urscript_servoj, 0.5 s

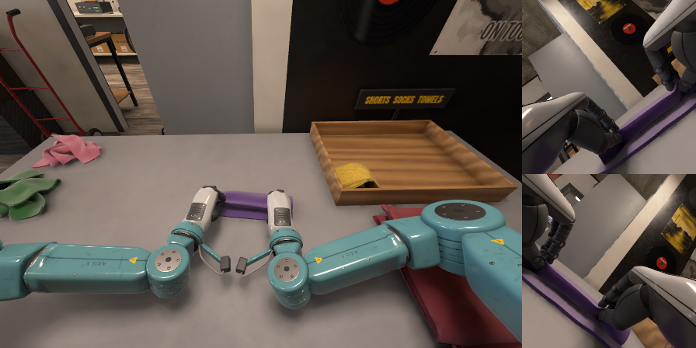R joints 77 20 -108 116 -22 -101 108, 529 -30 856, 71 5 -70, 70 -6 71, 0, tips 11 35 124, 22 48 125, 2 52 127. L joints 70 43 -100 124 -31 -77 104, 538 110 857, 69 -15 -71, -71 5 -70, 0, tips 18 -36 124, 22 -51 126, 4 -51 127. Torso joints 223. Base. Head 0 43. Camera 187 0 1282, 73 0 -68, 0 -100 0
servoj([1.3522, 0.3430, -1.8927, 2.0197, -0.3884, -1.7629, 1.8908]) # right
rq_move(254) # right
set_thumb([0.011, 0.035, 0.124]) # right
set_index([0.022, 0.048, 0.125]) # right
set_middle([0.002, 0.052, 0.127]) # right
servoj([1.2227, 0.7519, -1.7369, 2.1660, -0.5490, -1.3475, 1.8122]) # left
rq_move(255) # left
set_thumb([0.018, -0.036, 0.124]) # left
set_index([0.022, -0.051, 0.126]) # left
set_middle([0.004, -0.051, 0.127]) # left
set_torso([0.223])
set_base([0.000, 0.000, 0.0000])
set_head([0.0002, 0.7489])

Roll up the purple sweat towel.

servoj([1.3568, 0.3475, -1.8874, 2.0293, -0.3791, -1.7641, 1.8814]) # right
rq_move(233) # right
set_thumb([0.016, 0.031, 0.124]) # right
set_index([0.023, 0.062, 0.125]) # right
set_middle([0.003, 0.062, 0.125]) # right
servoj([1.2269, 0.7559, -1.7332, 2.1747, -0.5380, -1.3508, 1.8033]) # left
rq_move(232) # left
set_thumb([0.016, -0.031, 0.124]) # left
set_index([0.023, -0.062, 0.126]) # left
set_middle([0.004, -0.063, 0.125]) # left
